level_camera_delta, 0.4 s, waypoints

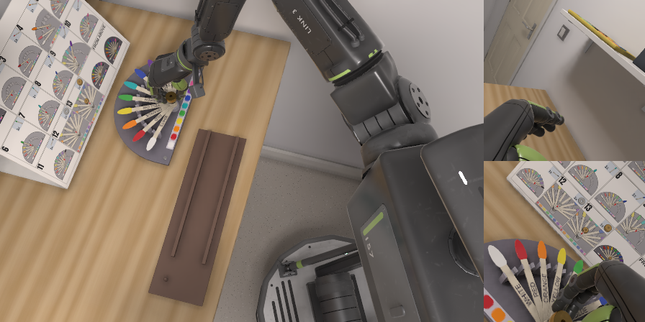R -178 973 557, 1 100 -1, -100 1 2, 19, tips 14 30 124, 24 63 125, 6 64 125, -10 43 56, -22 42 51. L -168 623 -101, -80 35 48, 51 -3 86, 96, tips 15 12 123, 21 -106 124, 4 -106 125, -13 -107 122, -28 -104 102. Base. Camera 1035, -1 93 37, 100 1 0

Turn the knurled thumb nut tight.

R500499500502545500487t500499500i500501500m500501500r499500500l500500500 L500500499500500500500 B500500500
